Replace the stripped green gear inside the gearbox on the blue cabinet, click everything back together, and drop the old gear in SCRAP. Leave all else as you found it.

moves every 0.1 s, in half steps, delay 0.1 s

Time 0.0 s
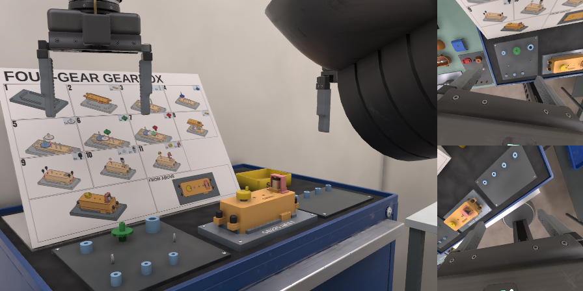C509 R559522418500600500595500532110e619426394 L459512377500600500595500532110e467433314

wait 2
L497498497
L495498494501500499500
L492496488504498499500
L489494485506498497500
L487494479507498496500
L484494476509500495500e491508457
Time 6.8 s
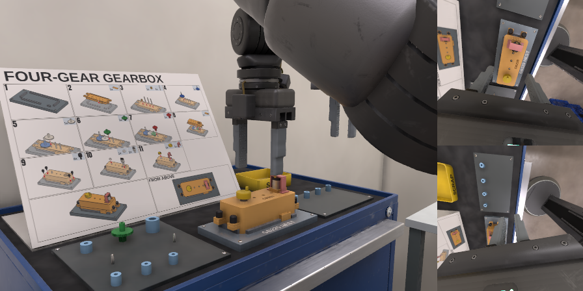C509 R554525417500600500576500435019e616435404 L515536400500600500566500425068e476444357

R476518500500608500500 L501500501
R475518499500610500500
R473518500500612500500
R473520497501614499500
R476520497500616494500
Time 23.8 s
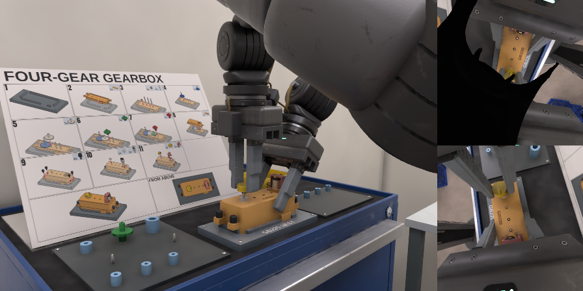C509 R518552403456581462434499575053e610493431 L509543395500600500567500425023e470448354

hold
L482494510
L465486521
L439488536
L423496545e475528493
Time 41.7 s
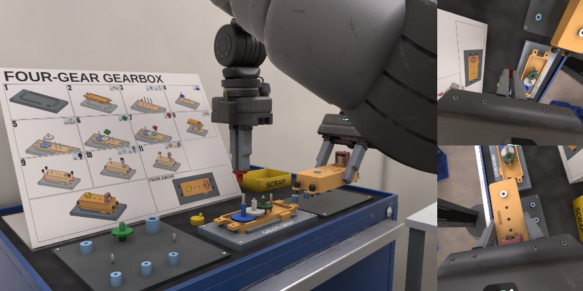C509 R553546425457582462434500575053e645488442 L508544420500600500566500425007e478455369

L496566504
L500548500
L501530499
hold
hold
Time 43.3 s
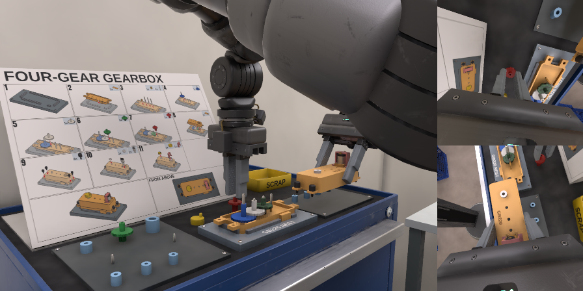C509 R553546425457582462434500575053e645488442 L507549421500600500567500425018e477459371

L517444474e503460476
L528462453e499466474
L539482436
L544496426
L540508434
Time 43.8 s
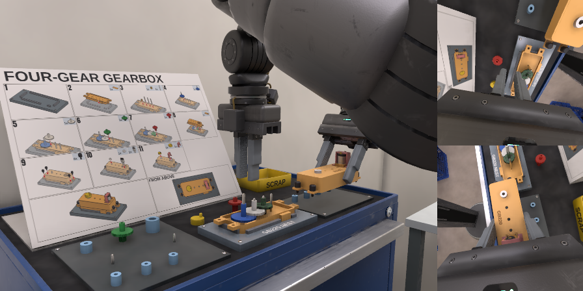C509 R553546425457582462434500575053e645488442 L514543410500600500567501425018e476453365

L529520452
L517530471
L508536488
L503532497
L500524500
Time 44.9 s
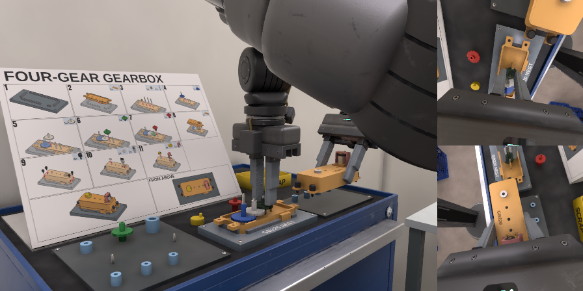C509 R553546425457582462434500575053e645488442 L518551403500600500566500425018e474457367

hold
hold
hold
hold
hold
L500490500
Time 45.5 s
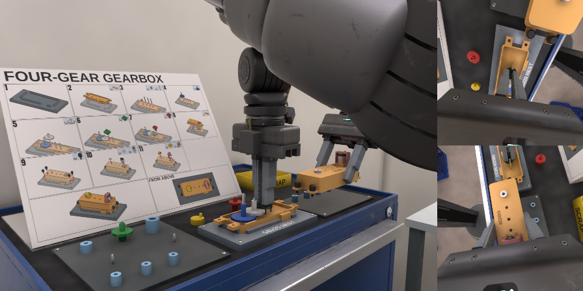C509 R553546425457582462434500575053e645488442 L518551403500600500566500425007e474457367

L501478499
L500466500e506474486
L501462499
L500460500
L500462503
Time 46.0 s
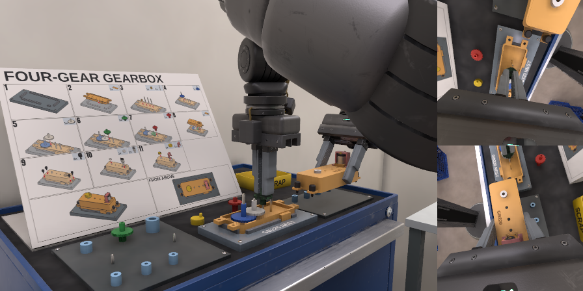C509 R553546425457582462434500575053e645488442 L518545403500600500566500425007e475452364

L500468518
L501476540
L502486571
L502494595e550502547
L502502603e557508554
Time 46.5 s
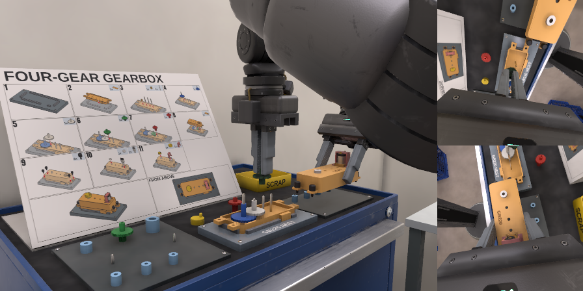C509 R553546425457582462434500575053e645488442 L518539412500600500566500425007e481451368

L502510598e555514553
L502534574e540528547
L500560548
L499574523
L500574508
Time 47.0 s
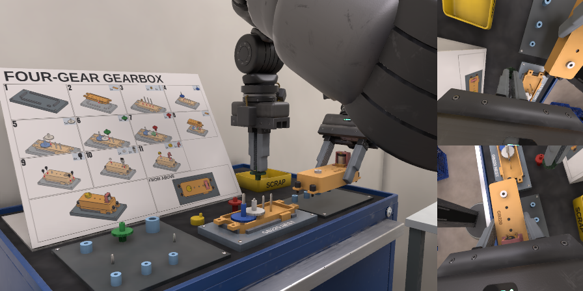C509 R553546425457582462434500575053e645488442 L518546430500600499566500425007e489458379

L500554503
L500532500
L501512499
L501504499
hold
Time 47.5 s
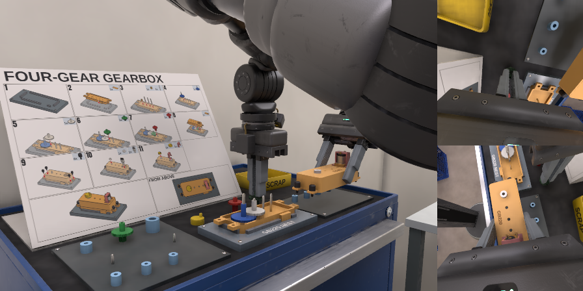C509 R553546425457582462434500575053e645488442 L518556431500600500566500425007e488463381

hold
hold
L500500500500498500511
hold
hold
hold
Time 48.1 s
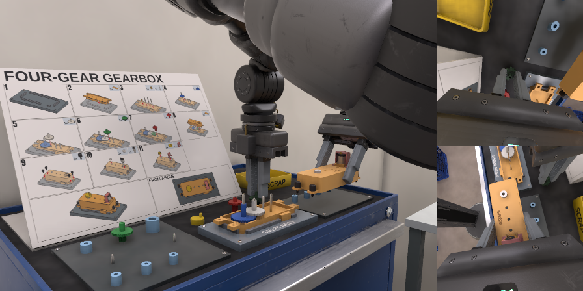C509 R553546425457582462434500575053e645488442 L518556431500600500567500425018e488463381

L500490500
L500472500
L497458497
L495454494
L478462479
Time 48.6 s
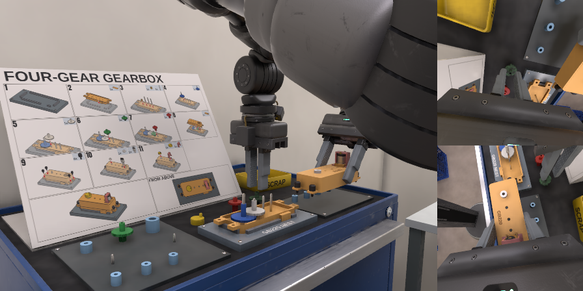C509 R553546425457582462434500575053e645488442 L518550430500600500567500425018e488459379

L454474461e460476458
L430488440e435482440
L413494425e425488428
L408498419e418496421
L405498418e421500415
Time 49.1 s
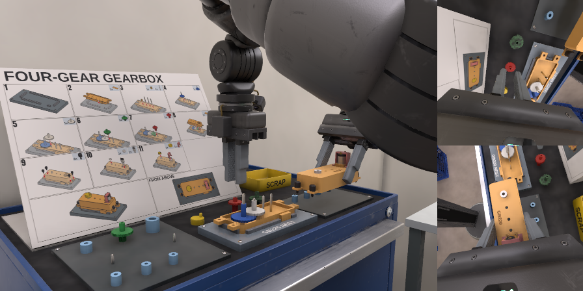C509 R553546425457582462434500575053e645488442 L502546417500600500567500425018e474456365

L407500420e425504414
L408502419e433506410
L408500419
L408500419
L408500421
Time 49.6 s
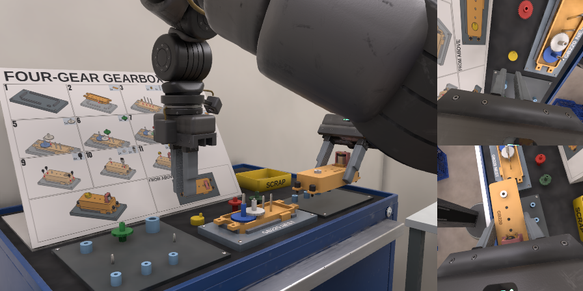C509 R553546425457582462434500575053e645488442 L480546398500600500567500425018e457458343

L411500424
L424504434e465518422
L443508449
L465510470
hold
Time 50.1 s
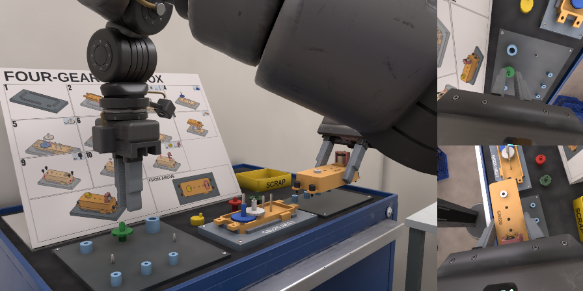C509 R553546425457582462434500575053e645488442 L464547383500600500566500425018e449462326

L495502497
hold
hold
hold
L501508499
L500518500
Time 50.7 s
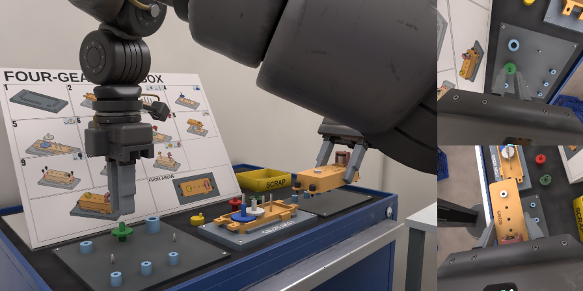C509 R553546425457582462434500575053e645488442 L463548383500600500567500425018e449463326

L499528499
L499530499
L500524500
L500516500
hold
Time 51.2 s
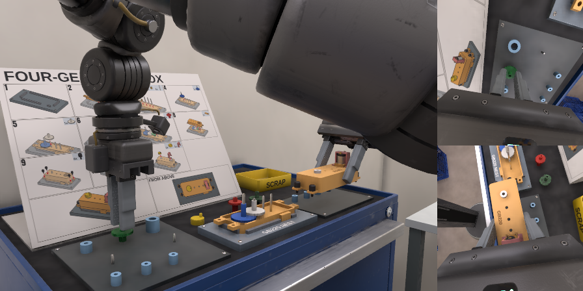C509 R553546425457582462434500575053e645488442 L463554383500600500567500425018e448466327

L501502499
hold
L500500500500500500482
L500500500
hold
hold
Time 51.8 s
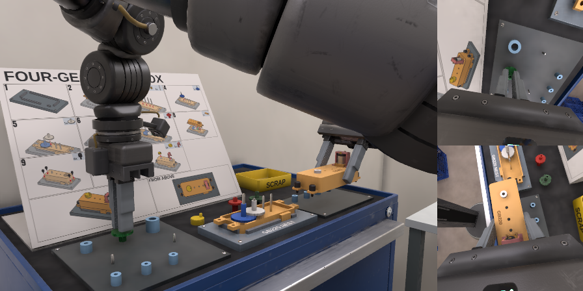C509 R553546425457582462434500575053e645488442 L463554383500600500567500425007e448466327

hold
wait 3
L500490500
L501478499
L500466500
L503460500
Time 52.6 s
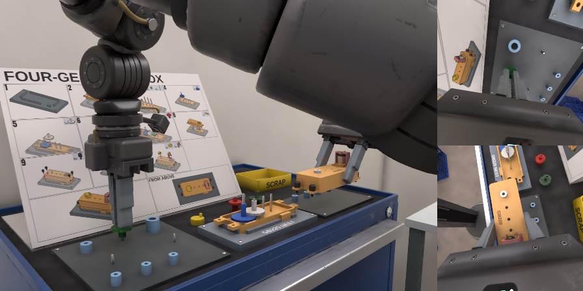C509 R553546425457582462434500575053e645488442 L463551383500600500567500425007e448465326

L501448501e512468492
L507440502
L522440507
L545452514
L572472527
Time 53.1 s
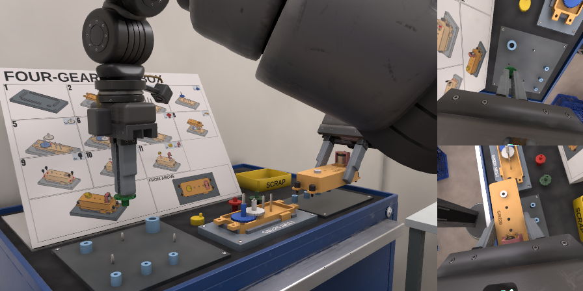C509 R553546425457582462434500575053e645488442 L467539384500600500567500425007e451457326

L593488535
L607498538e539472567
L610500538e544472570
L613500539e550474573
L611500537e553480576
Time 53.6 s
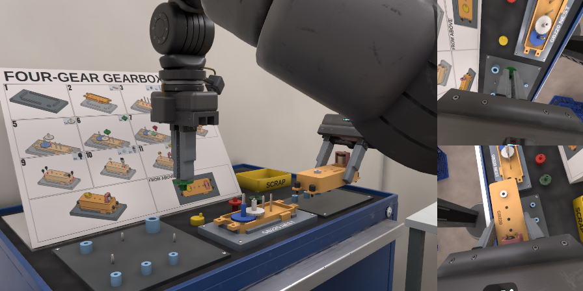C509 R553546425457582462434500575053e645488442 L491537393499600500567500425007e461451342

L610500538e557482578
L607500538e560484575
L597504536e559490568
L583508530e552496558
L554516518
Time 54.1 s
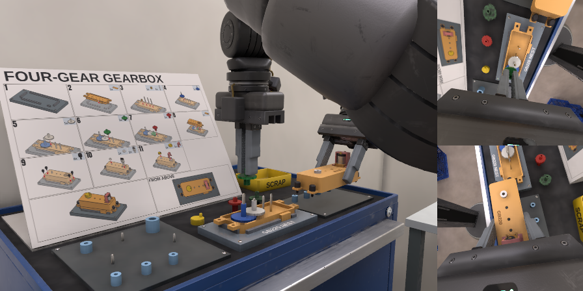C509 R553546425457582462434500575053e645488442 L514538402499600500567500425007e474448359

L528522510
L507518502
hold
hold
hold
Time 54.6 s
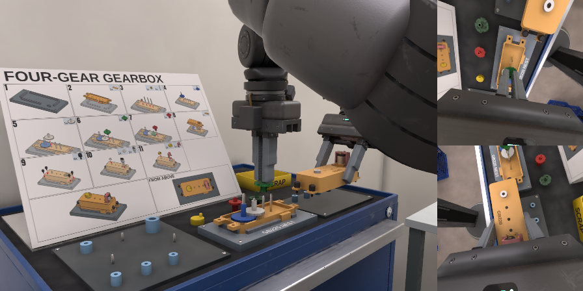C509 R553546425457582462434500575053e645488442 L518541403500600500567500425007e476449362

hold
hold
L500502500
L499506499
L499508499
L499510499
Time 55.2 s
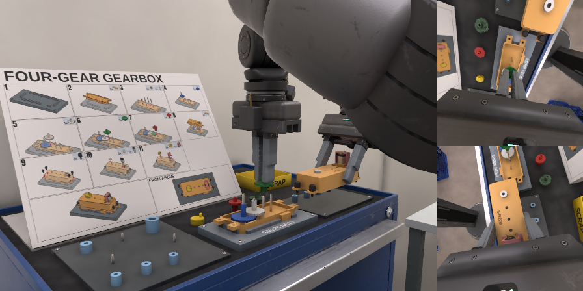C509 R553546425457582462434500575053e645488442 L518542403500600500567500425007e476450363

L500512500
L500514500
L500514500
L500512500
L501512499
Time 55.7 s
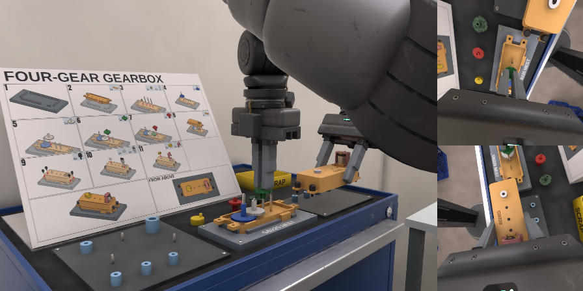C509 R553546425457582462434500575053e645488442 L518545403500600500567500425007e475452364

L501512499
L501514499
L500514500
L500514500
L500512500
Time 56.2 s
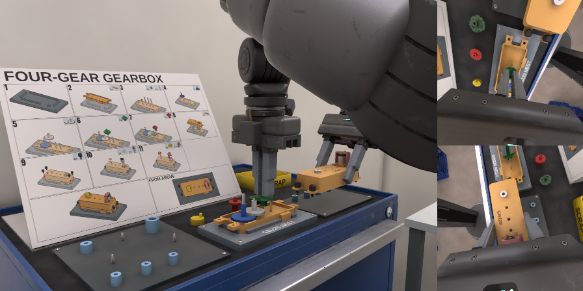C509 R553546425457582462434500575053e645488442 L518548403500600500567500425007e475454365

L500512500
L500512500
L500510500
hold
hold
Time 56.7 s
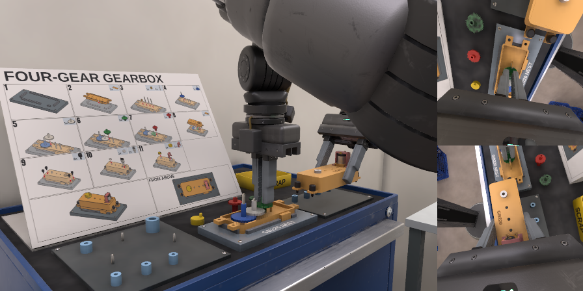C509 R553546425457582462434500575053e645488442 L518551403500600500567500425007e475455366

hold
L499500499500502500511
hold
L500500500500500500500
hold
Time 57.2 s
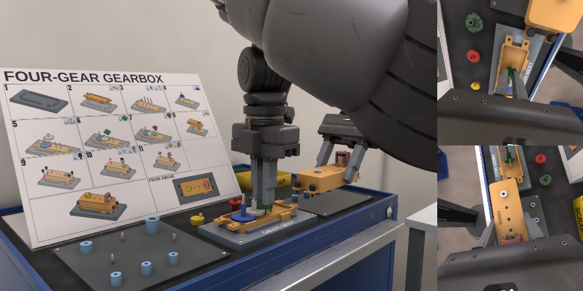C509 R553546425457582462434500575053e645488442 L518551403500600500566500425018e475455366

L501496499
L501482499
L499466501
L494462511
L486470523e509480492
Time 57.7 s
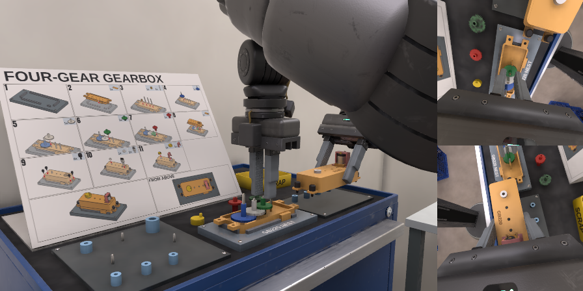C509 R553546425457582462434500575053e645488442 L517546403500600500566500425018e475453364

L473484545
L463494563
L458506573
L458514570
L469522549
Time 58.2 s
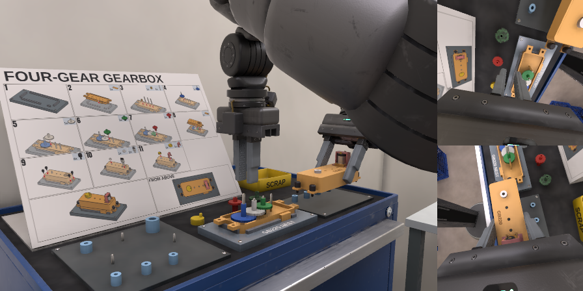C509 R553546425457582462434500575053e645488442 L509545417500600500566500425018e477454368

L483526526
L494518511
hold
L500500500
hold
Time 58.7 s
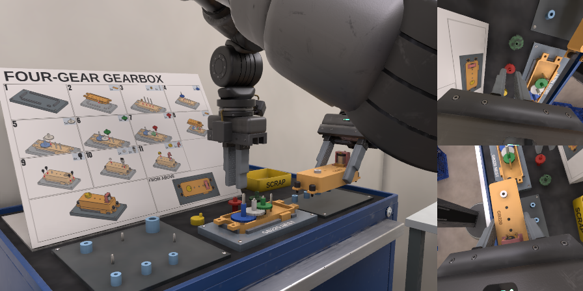C509 R553546425457582462434500575053e645488442 L507548421500600500566500425018e478457370

hold
hold
L500508500
L500518500
L500528500
L500530500e501514510
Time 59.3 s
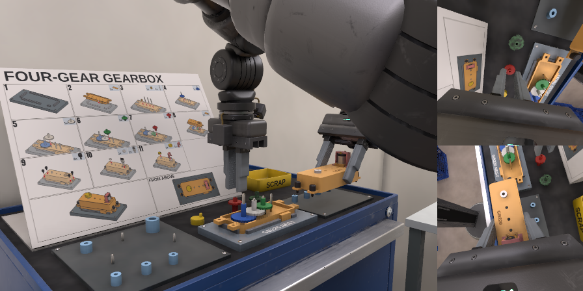C509 R553546425457582462434500575053e645488442 L507551421500600500566500425018e477459371

L501524499e501510507
L501516499e501504504
hold
L500502500
hold
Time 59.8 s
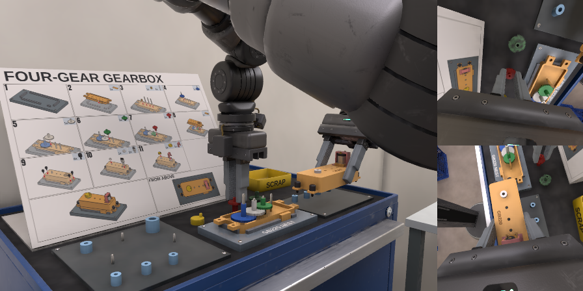C509 R553546425457582462434500575053e645488442 L507555421500600500566500425018e477460372

L500500500500500500482
hold
hold
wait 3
L500480500
L500456500
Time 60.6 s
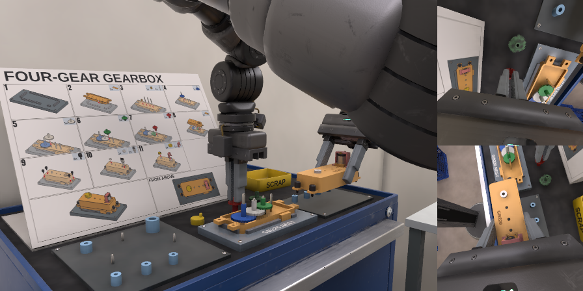C509 R553546425457582462434500575053e645488442 L507555421500600500566500425007e478460372

L504430499
L509422492
L522434477
L537456461
L554480443e504476483
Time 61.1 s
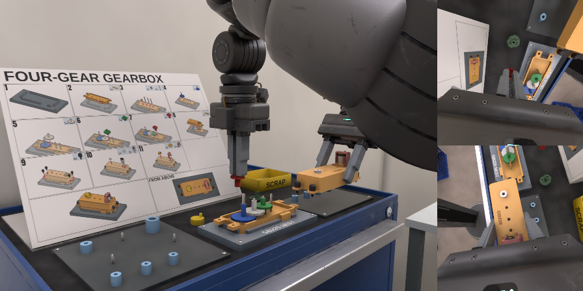C509 R553546425457582462434500575053e645488442 L510540418500600500566500425007e479451367

L561492437e505480488
L555506445
L540510461
L521512481
L507506493
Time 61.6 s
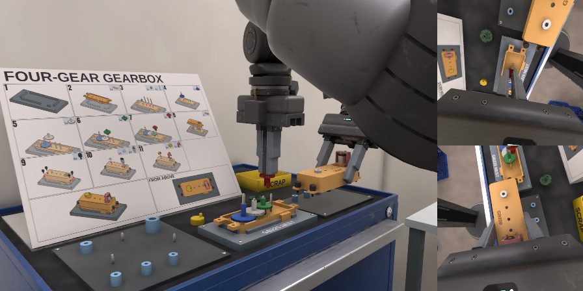C509 R553546425457582462434500575053e645488442 L522540407500600500566501425007e480449366

hold
hold
hold
L499500499
L499504499
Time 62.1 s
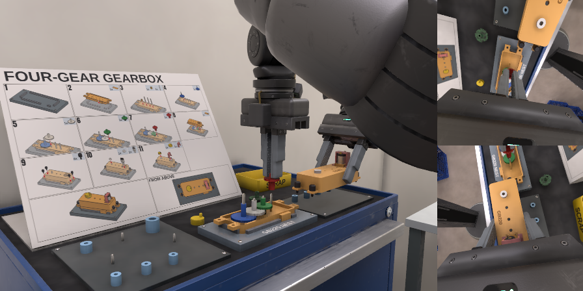C509 R553546425457582462434500575053e645488442 L522540406500600500566500425007e480449366

L499510499
L500512500
L500512500
L501512501
L500514500
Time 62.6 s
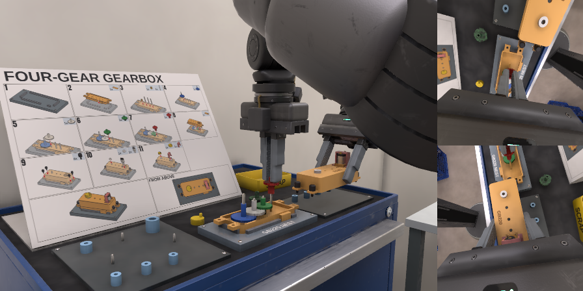C509 R553546425457582462434500575053e645488442 L522542406500600500566500425007e479450367

L500514500
L500512500
L500512500
L500512500
L501514499
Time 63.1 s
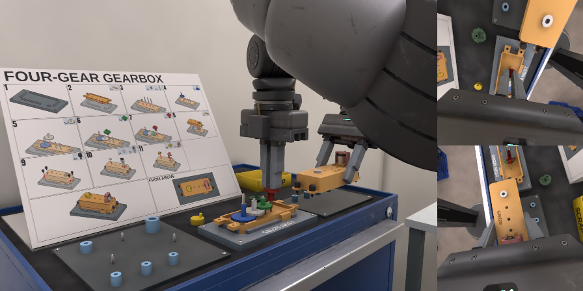C509 R553546425457582462434500575053e645488442 L522546406500600500566500425007e479453368

L501514499
L501514499
L500512500
L500512500
L500510500
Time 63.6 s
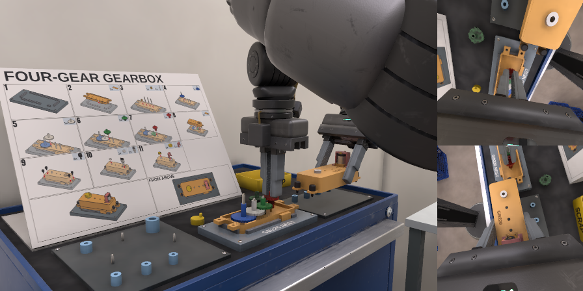C509 R553546425457582462434500575053e645488442 L522549406500600500566500425007e478455369

hold
hold
hold
L500498500500500500511
hold
L500500500
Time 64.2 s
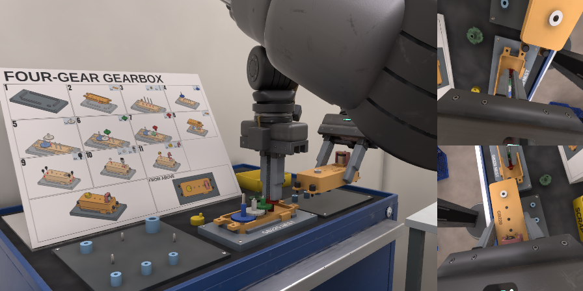C509 R553546425457582462434500575053e645488442 L522550406500600500566500425012e478455370

hold
L501498499
L501480499
R500498500 L497460497
R500490500 L489448488e496464466
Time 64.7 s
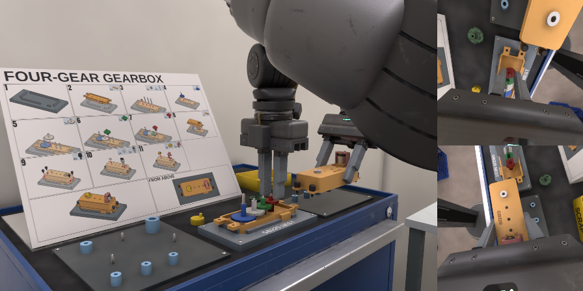C509 R553546425457582462434500575053e645488442 L522547406500600500566500425018e478453368

R499482499 L477450475500500500482
R492472494 L455464449
R482468489499500501500 L436480429
R470470481 L420494414
R460478477 L418500412e429508406
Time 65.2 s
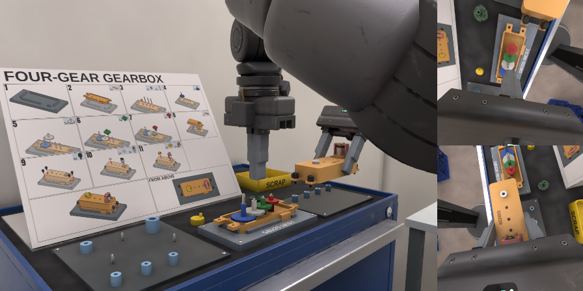C509 R550540423456582462434500575053e643485441 L511539394500600500566500425000e468449353

R456486472 L426506418e437512409
R455492471 L440512430
R455496471 L464522457
R452498471 L483528481
R453500472 L497524497
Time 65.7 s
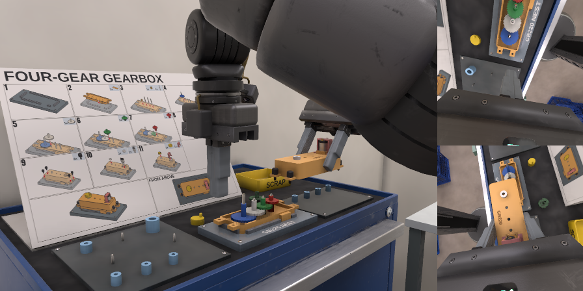C509 R539538416457582462434500575053e632484439 L498543380500600500566500425000e457454338

R455500471
R455500471e457494485
R454498466
R453498469
R453500469
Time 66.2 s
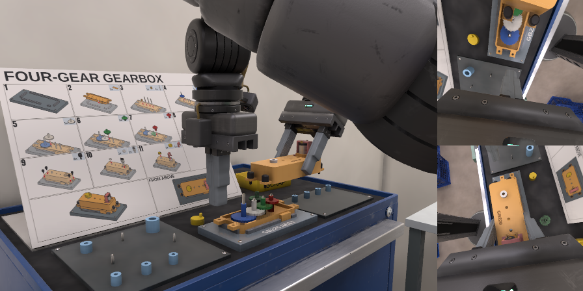C509 R528538409457582462434500575053e621483435 L499544380500600500566500425000e457455339

R453500472
R456502472
R464502475
R471506480
R484512488
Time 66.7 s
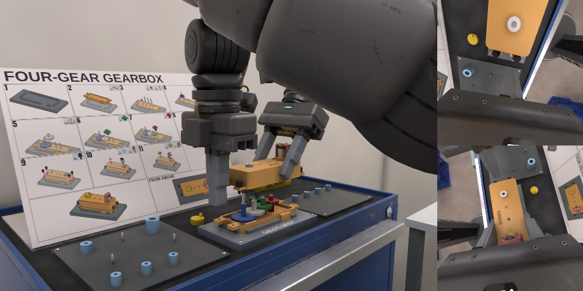C509 R519539403457582462434500575053e612483430 L499544380500600500566500425000e457455339

R492518494
R497526500
R500530500
R500530500
R500522500
